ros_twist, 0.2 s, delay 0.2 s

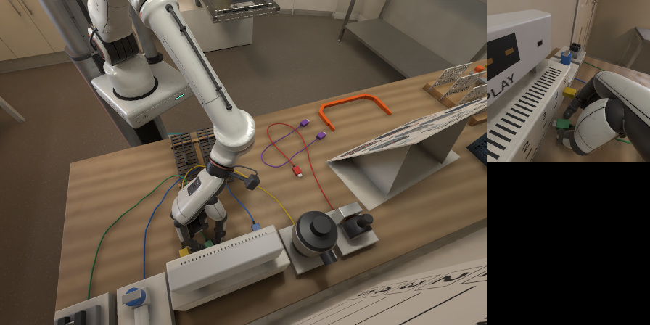R 707 -191 22, 40 -17 -90, -40 -92 0, 9, tips 22 42 177, 24 88 177, 8 57 93, -14 54 86, -30 54 79. Base. Camera 878 -240 604, -39 41 -82, 72 69 0

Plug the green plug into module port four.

twist: {linear: {x: 0.000, y: 0.000, z: 0.000}, angular: {x: 0.00, y: 0.00, z: 0.00}}
gripper: {position: 0.000}
thumb: {thumb_x: -0.001, thumb_y: 0.021, thumb_z: -0.004}
index: {index_x: 0.002, index_y: -0.015, index_z: 0.001}
middle: {middle_x: 0.000, middle_y: 0.000, middle_z: 0.000}
ring: {ring_x: 0.000, ring_y: 0.000, ring_z: 0.000}
little: {little_x: 0.000, little_y: 0.000, little_z: 0.000}
cmd_vel: {linear: {x: 0.000, y: 0.000}, angular: {z: 0.00}}
